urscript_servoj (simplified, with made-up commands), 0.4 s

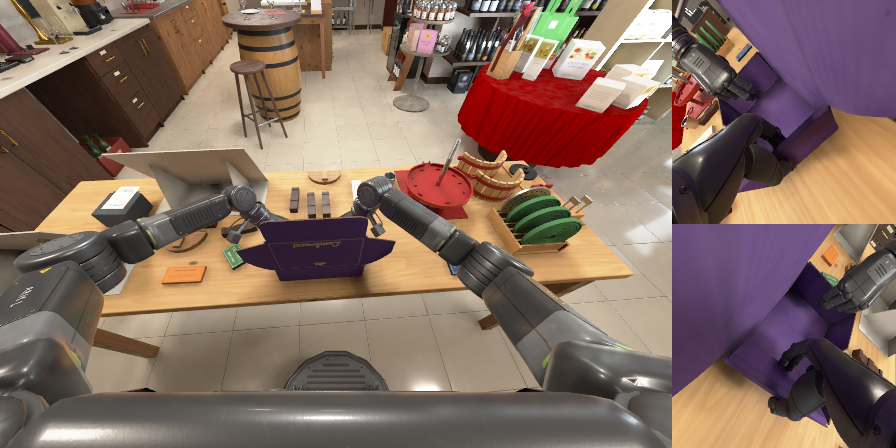R joints 50 17 -59 74 66 -80 -52, 465 -54 851, 3 -27 -96, -11 95 -28, 49, tips 15 15 124, 24 78 125, 6 79 125, -10 40 66, -21 39 60. L joints 60 41 -81 80 98 -61 -66, 454 174 846, 2 12 -99, 8 99 12, 3, tips 18 -35 124, 22 -54 124, 8 -53 123, -10 -44 55, -22 -42 51. Torso joints 378. Base. Head 0 52. Camera 65 1 1464, 62 0 -78, 0 -100 0
right: servoj([0.8803, 0.2989, -1.0366, 1.2912, 1.1503, -1.3962, -0.9157])
right: rq_move(126)
right: set_thumb([0.015, 0.015, 0.124])
right: set_index([0.024, 0.078, 0.125])
right: set_middle([0.006, 0.079, 0.125])
right: set_ring([-0.010, 0.040, 0.066])
right: set_little([-0.021, 0.039, 0.060])
left: servoj([1.0526, 0.7144, -1.4077, 1.3926, 1.7023, -1.0578, -1.1532])
left: rq_move(246)
left: set_thumb([0.018, -0.035, 0.124])
left: set_index([0.022, -0.054, 0.124])
left: set_middle([0.008, -0.053, 0.123])
left: set_ring([-0.010, -0.044, 0.055])
left: set_little([-0.022, -0.042, 0.051])
set_torso([0.378])
set_base([0.000, 0.000, 0.0000])
set_head([0.0002, 0.9001])

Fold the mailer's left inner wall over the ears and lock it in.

right: servoj([0.8736, 0.3124, -1.0233, 1.2939, 1.1661, -1.3901, -0.9346])
right: rq_move(158)
right: set_thumb([0.015, 0.023, 0.124])
right: set_index([0.023, 0.075, 0.125])
right: set_middle([0.006, 0.074, 0.125])
right: set_ring([-0.010, 0.040, 0.064])
right: set_little([-0.021, 0.039, 0.058])
left: servoj([1.0395, 0.7060, -1.4100, 1.3714, 1.7069, -1.0511, -1.1683])
left: rq_move(254)
left: set_thumb([0.022, -0.076, 0.101])
left: set_index([0.020, -0.037, 0.116])
left: set_middle([0.004, -0.038, 0.115])
left: set_ring([-0.010, -0.043, 0.056])
left: set_little([-0.021, -0.042, 0.051])
